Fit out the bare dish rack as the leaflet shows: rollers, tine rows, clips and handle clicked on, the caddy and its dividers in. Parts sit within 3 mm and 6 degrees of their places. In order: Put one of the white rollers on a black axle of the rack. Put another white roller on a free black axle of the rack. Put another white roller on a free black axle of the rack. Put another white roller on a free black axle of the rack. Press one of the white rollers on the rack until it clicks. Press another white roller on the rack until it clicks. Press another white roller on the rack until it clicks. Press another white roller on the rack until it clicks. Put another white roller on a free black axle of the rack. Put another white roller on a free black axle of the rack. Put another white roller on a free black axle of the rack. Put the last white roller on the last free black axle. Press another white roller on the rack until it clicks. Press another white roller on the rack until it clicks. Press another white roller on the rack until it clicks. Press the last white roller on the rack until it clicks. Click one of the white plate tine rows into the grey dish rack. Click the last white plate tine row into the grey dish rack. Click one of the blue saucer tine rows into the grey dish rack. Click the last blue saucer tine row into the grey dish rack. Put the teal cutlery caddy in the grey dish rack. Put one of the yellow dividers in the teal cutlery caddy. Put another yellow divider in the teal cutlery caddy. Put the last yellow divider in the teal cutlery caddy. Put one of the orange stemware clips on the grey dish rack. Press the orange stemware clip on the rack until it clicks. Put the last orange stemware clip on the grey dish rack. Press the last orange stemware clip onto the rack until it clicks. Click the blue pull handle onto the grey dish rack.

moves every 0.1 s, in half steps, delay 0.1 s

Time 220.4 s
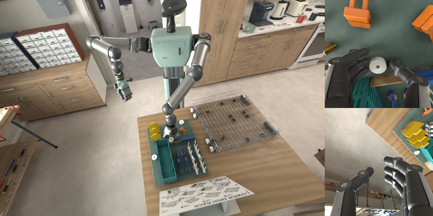C549 R412679435498596471583486446021t500480645i523519646m500518647r477519647e365607509 L490748390497600500599503485042t500532645i523472646m500473647r477472647e536643443

Li500505500m500506500r500505500
Lt500494500i500504500r500504500
Lt500493499r500504500
Lt500493499
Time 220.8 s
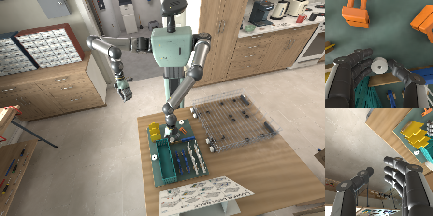C549 R412679435498596471583486446021t500480645i523519646m500518647r477519647e365607509 L491748390497600500599503485032t500529646i523479646m500480647r477479647e536643443

hold
L496502504
L496486504
L497464505t500493498i500502499m500504499r500503499
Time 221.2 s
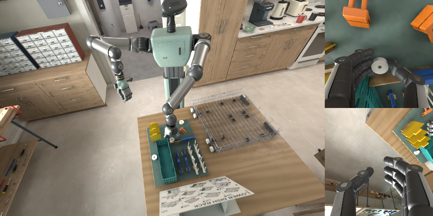C549 R412680435498596472583486446021t500480645i523519646m500518647r477519647e365607509 L490747390496600500599504485029t500526646i523480646m500480647r477479647e536642443

L503434504t500486495i500507498m500510497r500510497
L504412504t500485494i500508497m500511496r500512496
L504396504t500487495i500506498m500509497
L503396504t500489497i500503500
